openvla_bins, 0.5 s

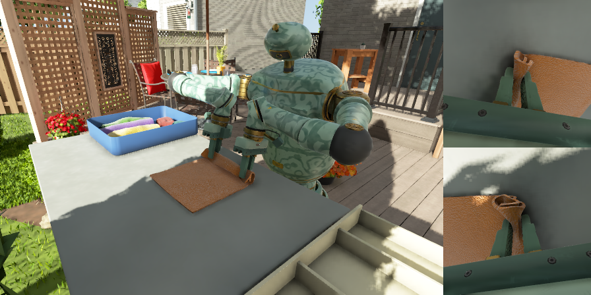R -32 27 970, -19 95 25, 66 -7 75, 15. L 76 86 835, -19 95 24, -72 3 -70, 13. Base. Camera 1232, 1 -92 -39

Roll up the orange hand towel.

135 116 128 160 144 92 21 135 116 128 160 143 91 18 128 128 128
